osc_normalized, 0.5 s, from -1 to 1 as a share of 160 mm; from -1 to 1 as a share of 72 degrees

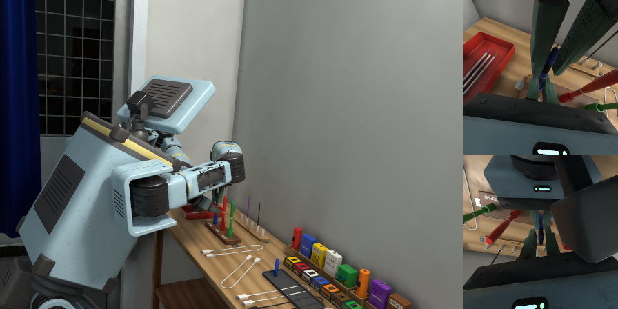R 536 104 128, 0 1 -100, -29 96 1, 18. L 537 104 77, 83 4 -56, 4 -100 -1, 9. Base. Camera -399 -1254 678, 58 79 -21, 82 -57 9

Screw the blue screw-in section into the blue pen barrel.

[-0.002, -0.003, -0.001, 0.000, 0.000, -0.028, 1.00, 0.000, 0.000, 0.000, 0.000, 0.000, 0.000, 1.00, 0.000, 0.000, 0.000]
